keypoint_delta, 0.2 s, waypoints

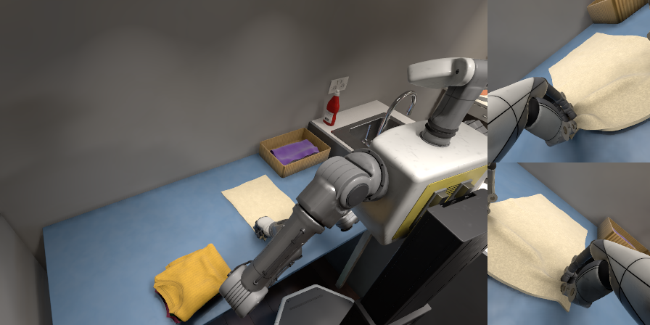R 330 1064 854, -5 100 7, -53 -9 84, 0, tips 18 47 131, 24 62 135, 6 61 134, -11 58 132. L 151 1065 746, -4 100 8, 54 9 -84, 1, tips 18 -46 131, 25 -63 134, 6 -64 134, -11 -60 132. Base. Camera 1081, 4 66 75, 100 -5 0

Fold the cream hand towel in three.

R498494502504500499504501499t501518492i498486495m500496498r500500500 L499494503499499500504501493t501483493i498512495m500506498r500500500 B500500500
